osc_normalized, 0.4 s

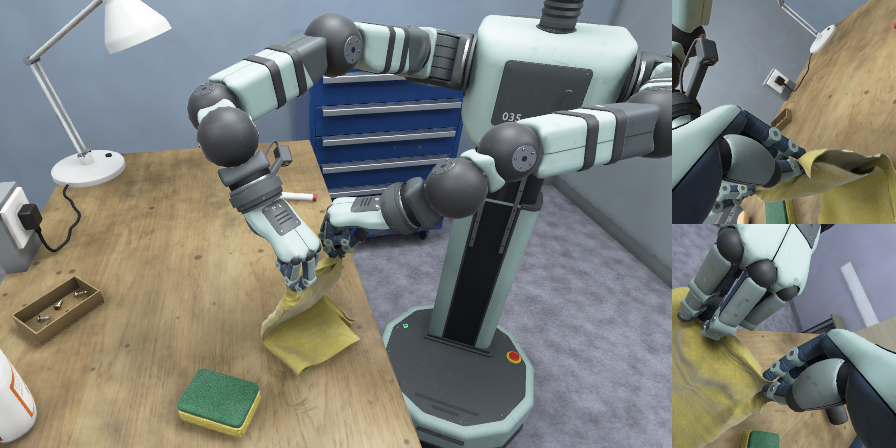R 617 -270 1070, 1 -1 -100, 35 94 0, 0, tips 13 32 105, 21 42 105, 5 42 105, -9 36 46. L 532 -246 1068, 2 -30 -95, -5 95 -30, 0, tips 11 -32 105, 21 -39 105, 3 -40 106, -9 -36 47. Camera 990 -86 1472, -76 -27 -60, -35 94 2

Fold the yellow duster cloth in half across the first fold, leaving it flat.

[-0.020, 0.111, 0.428, -0.006, 0.010, 0.105, 1.00, 0.000, 0.000, 0.000, 0.000, 0.000, 0.000, 0.000, 0.000, 0.000, 0.000, 0.000, 0.000, -0.020, 0.076, 0.423, 0.101, 0.015, 0.072, 1.00, 0.000, 0.000, 0.000, 0.000, 0.000, 0.000, 0.000, 0.000, 0.000, 0.000, 0.000, 0.000]
